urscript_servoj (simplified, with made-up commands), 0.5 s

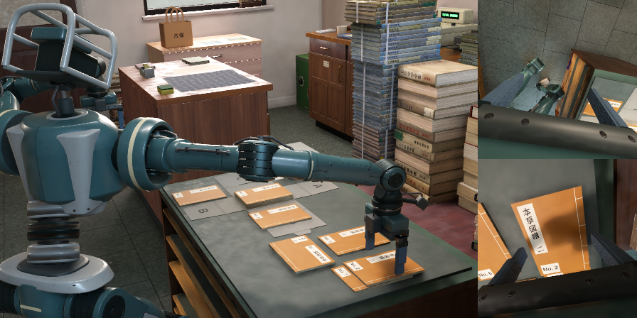R joints 65 109 -89 56 -69 77 -7, 124 -778 48, 0 1 -100, -75 -66 -1, 110. L joints 108 44 -82 115 111 -102 -63, 370 154 225, 0 0 -100, 67 -74 0, 110. Torso joints 251. Base. Camera -1055 -912 726, 87 36 -34, 37 -93 -5
right: servoj([1.1260, 1.9064, -1.5522, 0.9760, -1.2106, 1.3353, -0.1261])
right: rq_move(0)
left: servoj([1.8902, 0.7657, -1.4395, 2.0119, 1.9393, -1.7854, -1.1052])
left: rq_move(0)
set_torso([0.251])
set_base([0.000, 0.000, 0.0000])

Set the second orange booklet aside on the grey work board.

right: servoj([1.1277, 1.9016, -1.5824, 0.9836, -1.1990, 1.3076, -0.1222])
set_base([0.000, 0.000, -0.0005])
